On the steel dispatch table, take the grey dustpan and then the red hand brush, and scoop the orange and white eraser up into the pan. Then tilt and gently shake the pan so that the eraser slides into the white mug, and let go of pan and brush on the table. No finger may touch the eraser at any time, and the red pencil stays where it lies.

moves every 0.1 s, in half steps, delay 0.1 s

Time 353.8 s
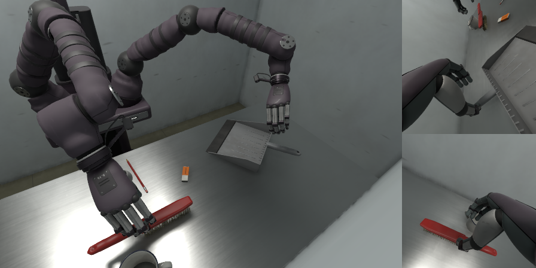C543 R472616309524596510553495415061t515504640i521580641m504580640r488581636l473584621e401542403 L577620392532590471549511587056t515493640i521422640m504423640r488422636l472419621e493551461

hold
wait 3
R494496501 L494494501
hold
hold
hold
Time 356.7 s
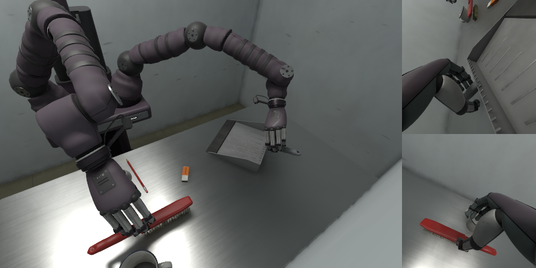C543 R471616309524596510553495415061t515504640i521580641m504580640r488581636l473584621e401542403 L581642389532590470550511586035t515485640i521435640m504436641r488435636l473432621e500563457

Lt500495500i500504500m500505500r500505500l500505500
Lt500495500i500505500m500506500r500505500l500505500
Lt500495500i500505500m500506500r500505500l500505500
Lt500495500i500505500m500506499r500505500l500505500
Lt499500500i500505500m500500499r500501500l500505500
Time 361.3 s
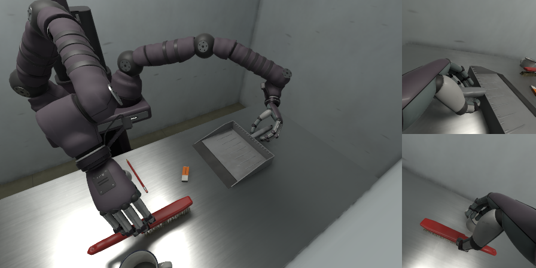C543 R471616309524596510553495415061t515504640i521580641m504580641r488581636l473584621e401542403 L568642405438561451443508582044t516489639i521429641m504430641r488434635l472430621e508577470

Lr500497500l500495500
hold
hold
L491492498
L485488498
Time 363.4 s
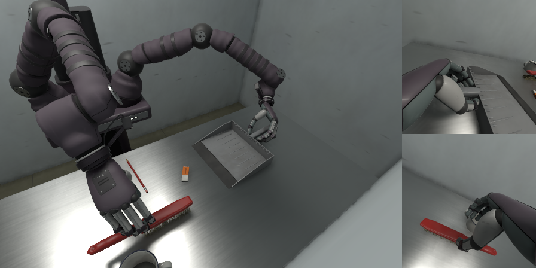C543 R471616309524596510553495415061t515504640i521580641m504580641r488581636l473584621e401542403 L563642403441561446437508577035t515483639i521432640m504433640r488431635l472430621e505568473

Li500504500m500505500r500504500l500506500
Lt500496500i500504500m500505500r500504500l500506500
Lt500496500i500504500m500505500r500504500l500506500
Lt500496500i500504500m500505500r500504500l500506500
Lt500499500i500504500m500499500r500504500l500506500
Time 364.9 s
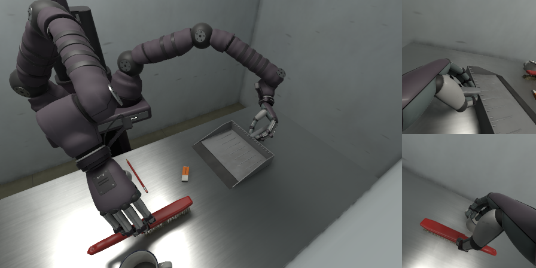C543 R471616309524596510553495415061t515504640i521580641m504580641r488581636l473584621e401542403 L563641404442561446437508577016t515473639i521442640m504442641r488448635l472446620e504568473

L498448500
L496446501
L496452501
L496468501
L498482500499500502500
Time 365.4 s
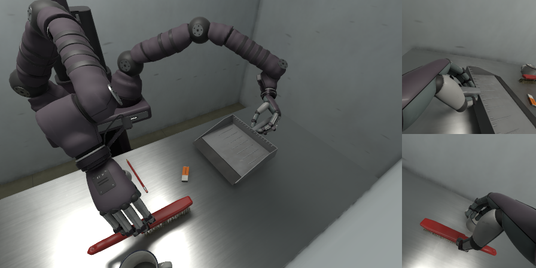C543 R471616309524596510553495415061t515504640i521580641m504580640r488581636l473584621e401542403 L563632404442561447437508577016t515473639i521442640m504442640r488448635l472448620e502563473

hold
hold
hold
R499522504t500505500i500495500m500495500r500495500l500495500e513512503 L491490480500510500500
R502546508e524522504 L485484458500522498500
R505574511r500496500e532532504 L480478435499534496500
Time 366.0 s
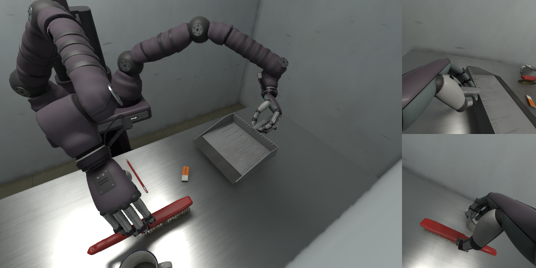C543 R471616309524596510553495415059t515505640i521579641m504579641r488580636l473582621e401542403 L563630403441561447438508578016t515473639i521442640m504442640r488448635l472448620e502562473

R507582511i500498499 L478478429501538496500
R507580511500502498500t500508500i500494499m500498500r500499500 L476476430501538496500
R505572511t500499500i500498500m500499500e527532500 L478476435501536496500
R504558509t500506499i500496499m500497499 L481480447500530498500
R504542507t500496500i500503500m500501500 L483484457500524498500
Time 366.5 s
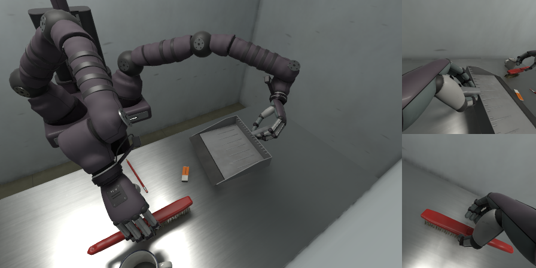C543 R473633312525596510552495415046t515512640i521572640m504574640r488576636l473579621e407548403 L559626389432564465461508592016t515473639i521442640m504442640r488448635l472448620e505574460

R503524503 L487490474500514500500
R499510502
hold
Rt500505500i500496500m500495500r500495500l500495500
hold
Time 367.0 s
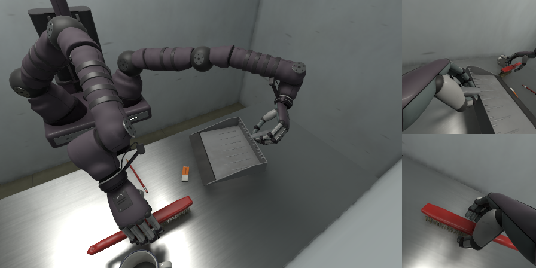C543 R474639312525596509552495415051t515509640i521575640m504575640r488576636l473579621e409551403 L557625384429565473472508596016t515473639i521442640m504442640r488448635l472448620e506583452

Ri500496500m500495500r500495500l500495500
Ri500496500m500495500r500495500l500495500
Ri500496500m500495500r500495500l500495500
Rt500503500i500496500m500495500r500495500l500495500 L494496501
Rt500504500i500496500m500501500r500495500l500495500
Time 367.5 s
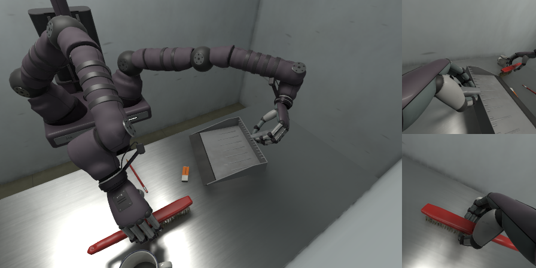C543 R474639312525596509552495415038t515514640i521568640m504567640r488567636l473570621e409551403 L557625384429565473471509595016t515473639i521442640m504442640r488448635l472448620e506583452

Rt500505500i500496500m500503500r500495500l500495500
Rt500499500i500496500r500499500l500495500
Rt500506499i500498499m500497499r500498499l500498500
Rt501519496i500493497m500493498r500497499
Rt502531492i499487495m500491497r500496499
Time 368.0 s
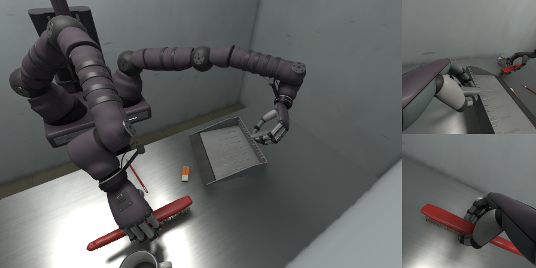C543 R474639312525596509552495415035t516515640i521563640m504567640r487563636l473563621e409551403 L557625384429565473471509595016t515473639i521442640m504442640r488448635l472448620e506583452

Rt502532491i499484495m500492498r501495498
Rt501532491i499482494m500491497l500498500
R496496501
R496486501
R496474501l500498499
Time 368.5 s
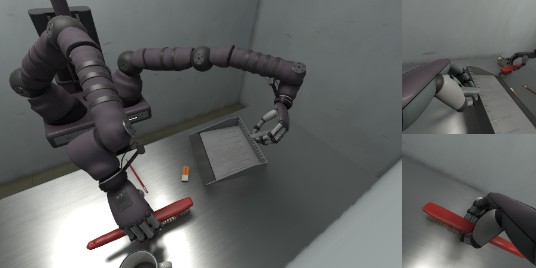C543 R474639312525596510552495415030t516519639i521564640m504564640r488563636l473562621e409551403 L557625384429565473471509595016t515473639i521442640m504442640r488448635l472448620e506583452

R498458500
R498448500
R498446500
R496452501
R496468501
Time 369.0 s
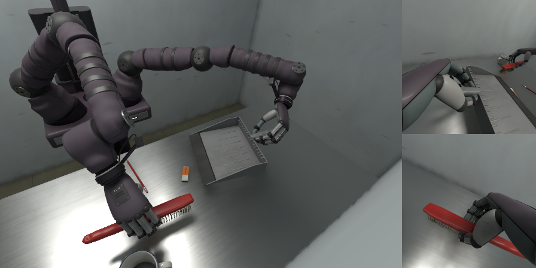C543 R474631312525596509552495415030t516518639i521564640m504563640r488563636l473562620e408549405 L557625384429565473471509595016t515473639i521442640m504442640r488448635l472448620e506583452

R496482501
hold
hold
hold
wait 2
Rt500532490r500497499l500500501 L492496502
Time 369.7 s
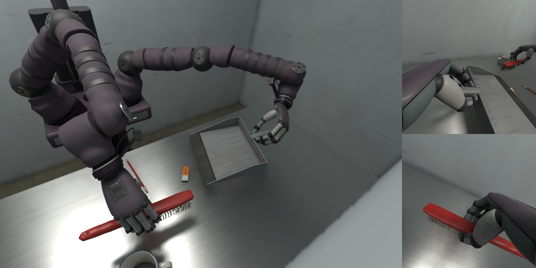C543 R474628312525596509552495415030t516518640i521564640m504563640r488563636l473562620e407548406 L557625384429565473471509595016t515473639i521442640m504442640r488448635l472448620e506583452

hold
hold
hold
R499496511500490500500 L499516504500502500500
R499496521500480498500e489490490 L503538505500504500500m500513494l500499500
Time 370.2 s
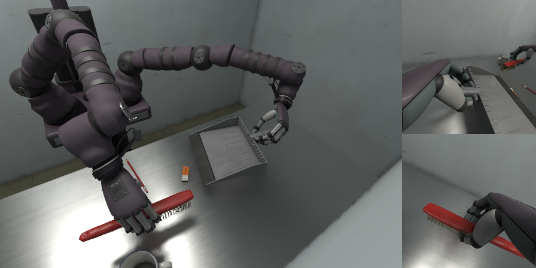C543 R474628312525596509552495415030t516519639i521564640m504564640r487563636l473562621e407548406 L557625384429565473471509595016t515473639i521442640m504442640r488448635l472448620e506582452

R502498533500468498500e484488487 L501554506
R503500538500462498500t499532491l501499499e486490485 L495552503
R503498545500458498500e486492485 L488540503
R501496545501456498500e490494484 L486530501
R503496547501456498500e495500487
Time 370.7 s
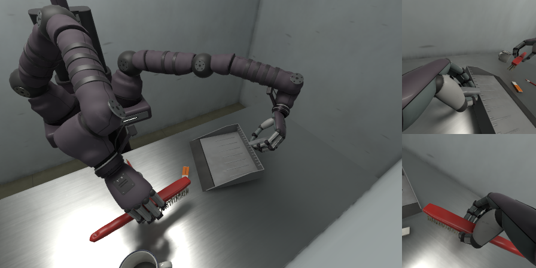C543 R475628320522596515572494431030t516519639i521564640m504563640r487563636l473562621e404545404 L558636385429565474473508596016t515473639i521442640m503443640r488448635l472447620e507590451

R505498546501456496500e499504488
R506496548499456496500e504508491 L494500501
R503496547499456496500e508512492
R503496547501456498500e513516493
R503500547501456498500e516520492
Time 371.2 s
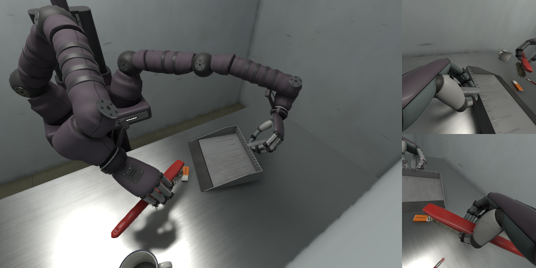C543 R476628330519596521589492455030t516519640i521564640m504563640r487563636l474562621e404545402 L557637385428565474473508596016t515473639i521442640m503443640r488448635l472447620e507589452

R504500549501456498500e516522492
R504498549501454498500l499499500e514520490
R506498548501454498500e515522492
R505498546501456498500e519526493 Lt502471490
R506498548501456498500
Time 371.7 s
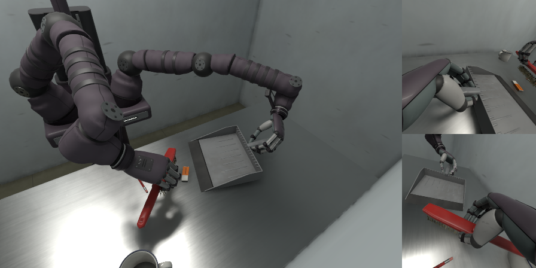C543 R478628341511596527599491491030t516519640i521564640m504563640r487563636l473562621e407549401 L557637385428565474473508596016t515473639i521442640m503443640r488448635l472447620e507589452

R505500546501458498500
R505506544500460498500
R505516538500466498500e519530493
R507534529500474498500e528540497
R509546520501484498500e533548500
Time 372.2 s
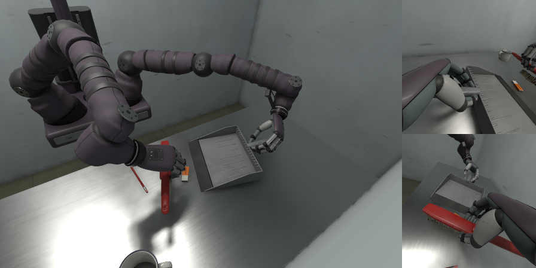C543 R479630351504596529597490521030t516519640i521564640m504563640r487563636l472562621e409553400 L557637385428565474473508596016t515473639i521442640m503443640r488448635l472447620e507589452

R507546513e529542499
R506538507502496500500e523538500
Re514524499
R499508502
hold
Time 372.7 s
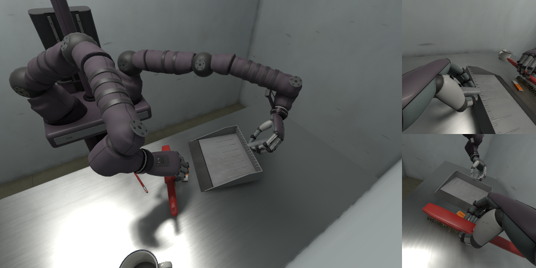C543 R481639353503595530596489526030t516519640i521564640m504563640r487563636l472562621e415561401 L557637385428565474473508596016t515473639i521442640m503443640r488448635l472447620e507589452

Rt498532491m501491497r501497500l500498499
hold
R500498500
R516498504 L496498499500502500500
R533498508498502500500r500495499l501499500
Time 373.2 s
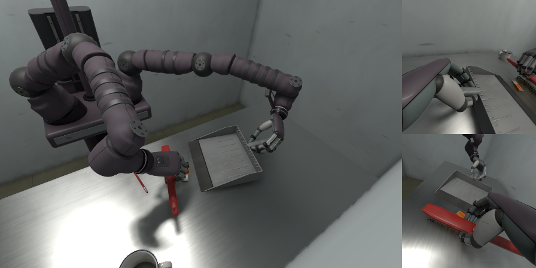C543 R481639353503595530596489526030t515518640i521563640m504563640r488563636l472562620e415561401 L557637385428565474473508596016t515473639i521442640m503443640r488448635l472447620e507589452

R542498510 L489498497
R540498511 L476496496
R531496509 L464494495500500498500
R522494507500502498500 L453496493
R518488506e507514502 L451496494
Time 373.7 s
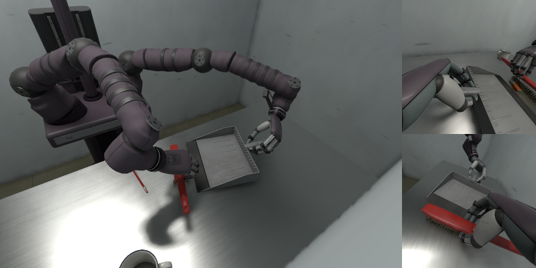C543 R489639355502596529596490525030t515518640i521563640m504563640r487563637l473563621e417564401 L553638383428565475474509596016t515473639i521442640m503443640r488448635l472447620e506585452

R516484504 L449498492
R516482506 L449496492
R516486506t500533490m500492497 L448498490
R516492506e510518500 L446498489
R516498504e513522501 L446498489
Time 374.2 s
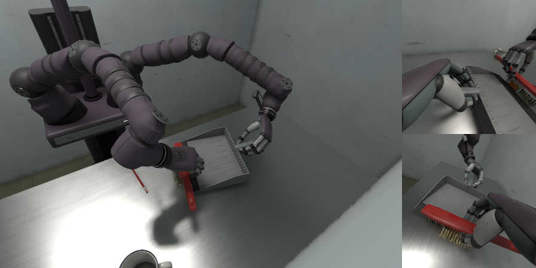C543 R493636356503596529596490525030t515518640i521563640m504563640r487563637l473563621e418566402 L544638382429565474474509596016t515473639i521442640m503443640r488448635l472447620e503571456

R517500504e513526501 L446498489
R516502504e510524500 L446498489
R516504506e508522500 L447500486
R514504507e508520500 L449498486
R512494507 L460498487
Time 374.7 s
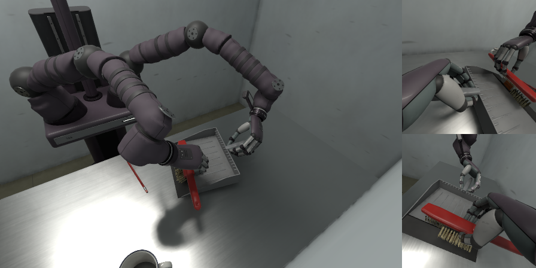C543 R496635356502596529596491525030t516518639i521563640m504563640r487563637l473563621e420570402 L536638381429566474473509596016t515474639i520443640m503444639r488448635l472447620e500563458

R507478504t502533491i499484494r500494498l499498499
R497458503
R483438498 Lt500470489i499517493
R466432496
R451444492 L499496502
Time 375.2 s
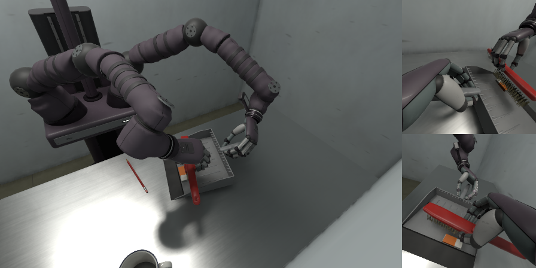C543 R497627356503596529596489525030t517518639i521564640m504563640r487562636l472561620e419568403 L531638379429565475474509596016t516474639i521443640m503444640r488448635l472447620e498560458

R442458490i499483494l501500500
R446468491
R464480495
R481488499
hold
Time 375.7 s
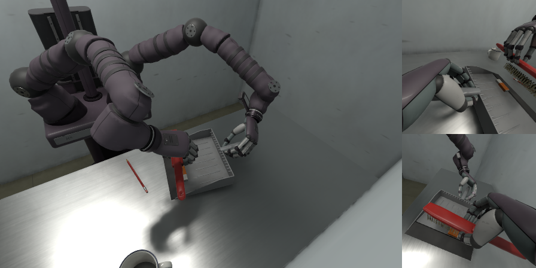C543 R487620354504596529596489524030t517519639i521564641m504563640r487562636l473562620e416560405 L531638379429565475474509596016t515474639i520443640m503444640r488448635l472447620e498560458

Rt499532491
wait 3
L498498500
L500498500
hold
hold
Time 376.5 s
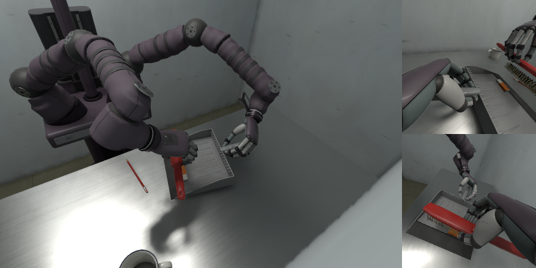C543 R487620354503596529596489525030t517518639i521564641m504563640r487562636l473562620e416560405 L531638379429565475474509596016t515474639i520443640m503444640r488448635l472447620e498561458

hold
L496496501e500500490
R496486501e501494496 L496486501e498490490
R496470501e501478496 L496470501e500474492
R496452501e501462496 L498452500e500460498
R496440501t498532490i499482493r501495498l500501501e499450496 L499438502e500450500
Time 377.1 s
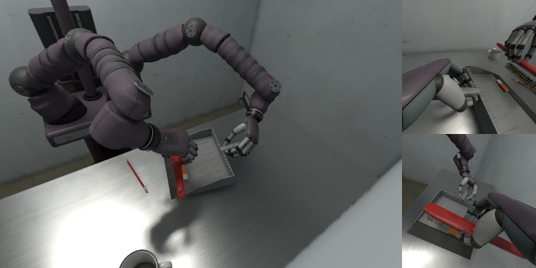C543 R487619354503596529596489525030t517518639i521564641m504563640r487562636l473562620e416559405 L531637379429565475474509596016t515474639i520443640m503444640r488448635l472447620e498559457

R496436501e499450494 L498436500e500448500
R496442501e500452494 L496442501e501452498
R496456501l501498500e503458495 L496456501e505460497
hold
L498490500
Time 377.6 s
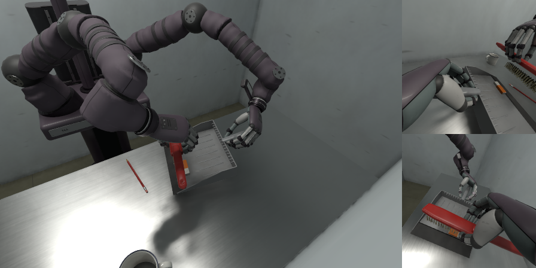C543 R487607354503596529596489525030t516518639i521563640m504563640r487563636l473563621e416547405 L531625379429566475474509596016t515474639i520443640m503444640r488448635l472447620e498547457

hold
hold
hold
hold
R480502493500508500500
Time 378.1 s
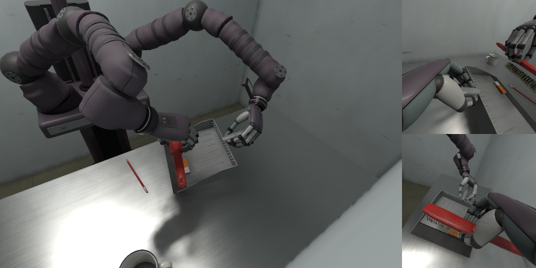C543 R487606354503596529596489525030t516518639i521563640m504563640r487562636l474562621e416546405 L531624379429566475474509596016t515474639i520443640m503444640r488448635l472447620e498546457

R459508483500516500500l499498499 L496496501
R436516475500528502500
R420520470500534502500
R412524468500540502500
R404524464500542502500
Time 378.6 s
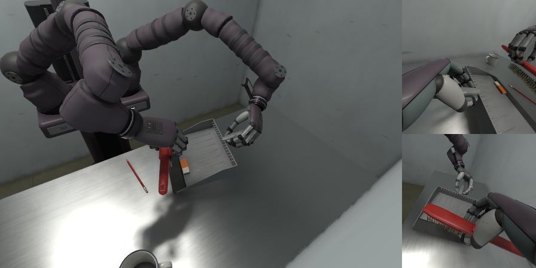C543 R479608351507596529599490511030t516518639i521563640m504563640r487562636l473562621e414542409 L531624379429566475474509596016t515474639i520443640m503444640r488448635l472447620e498546457

R402526463503544503500
R400526461503544503500 L498496499
R400526461501544504500e495490514 L497492480499498502500
R402526463501544504500 L498488459499494502500
R403528465501544504500 L498480433499492504500
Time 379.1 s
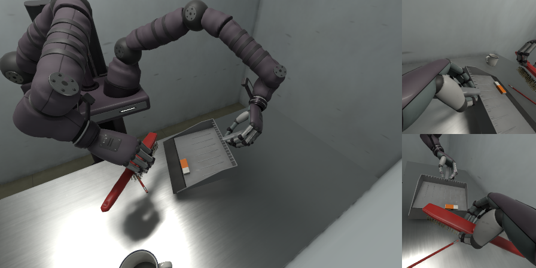C543 R461614343514595527598491482030t516518639i521563640m504563640r487562636l473562621e411537414 L531624378429566475474509596016t515474639i520443640m503444640r488448635l472447620e498546457

R402528463501544504500 L500476416499490504500
R402528463500544502500 L498474402499488504500
R402526463500544502500e499500494 L499476397499486502500
R405526466500544502500 L500474393497484503500
R411524466501540504500 L500472393497486503500
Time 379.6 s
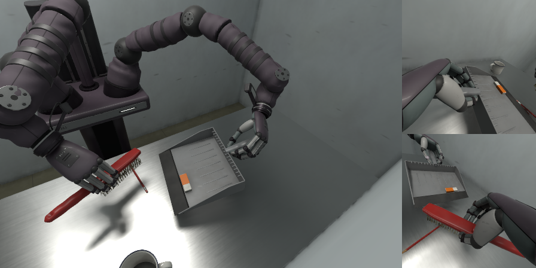C543 R438621333521596521585493447030t516518639i521563640m504563640r487562636l473562621e410535414 L532620360430564469467508594016t515474639i520443640m503444640r488448635l472447620e497549448

R420522470501536504500r501495499l501499500 L498472393497486503500
R430518474500532502500 L499472395499486502500
R441514480500526502500 L499476403499486502500
R453510485500520502500e503508489 L497478414499488502500
R471506491500512500500e506508490 L499482430497490503500
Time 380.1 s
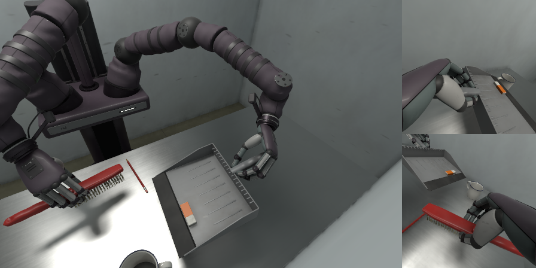C543 R423626327524596516569495428030t516518639i521563640m504563640r488563637l473562621e410535412 L532615338432563463458508590016t515474639i520443640m503444640r488448635l472447620e494556436

R484502496500506500500 L498482443497492503500
R494498500 L498488466
L496492484
hold
hold
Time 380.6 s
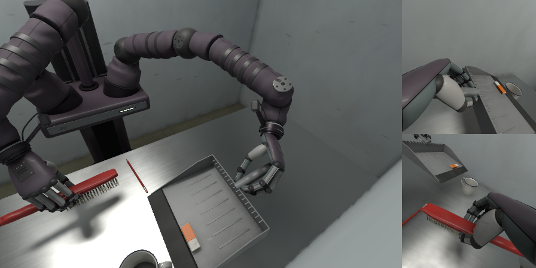C543 R419628325524596514563495423030t516518639i521563640m504563640r488563637l473562621e411536411 L533612324434562458453509588016t515474639i520443640m503444640r488448635l472447620e492561429

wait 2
Lt500469489m502511495e506508507
Le512508514
Le515510519
Lm500511496e515510519
Le515512519
